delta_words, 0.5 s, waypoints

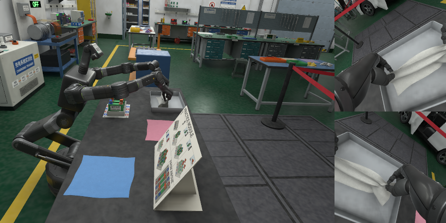R 40 636 1507, -9 98 16, 99 8 11, 0, tips 16 41 124, 17 56 125, 6 45 63, -11 43 55, -22 42 51. L 17 634 1705, -6 98 -18, -99 -8 -10, 0, tips 16 -40 123, 17 -55 124, 6 -45 63, -10 -43 56, -22 -42 51. Base. Camera 1513, 3 44 90, 100 -8 0

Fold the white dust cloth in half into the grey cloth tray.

R right 25 down 25 away 5 tipaway 0t501514494i501486494m500499501r500500500l500500500 L right 25 down 25 away 5t504467482i506530483m500500500r500500500l501501500 B500500500
